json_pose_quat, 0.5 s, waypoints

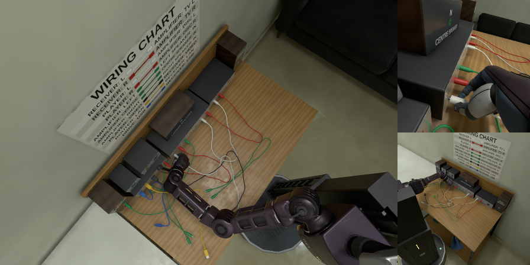R 302 -603 41, 6 -47 -88, -99 -12 0, 1, tips 11 30 104, 13 49 106, 6 38 53, -8 36 47, -18 35 43. Base. Camera 323 -395 1240, -14 -20 -97, -79 61 0
{"arm": {"position": [0.302, -0.603, 0.041], "rotation": [0.161, 0.727, -0.642, 0.181], "gripper": 0.001, "thumb": [0.011, 0.030, 0.104], "index": [0.013, 0.049, 0.106], "middle": [0.006, 0.038, 0.053], "ring": [-0.008, 0.036, 0.047], "little": [-0.018, 0.035, 0.043]}, "base": [0.000, 0.000, 0.000]}

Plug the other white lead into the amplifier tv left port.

{"arm": {"position": [0.304, -0.610, 0.041], "rotation": [0.162, 0.727, -0.641, 0.183], "gripper": 0.000, "thumb": [0.020, 0.060, 0.089], "index": [0.020, 0.018, 0.088], "middle": [0.005, 0.038, 0.053]}}
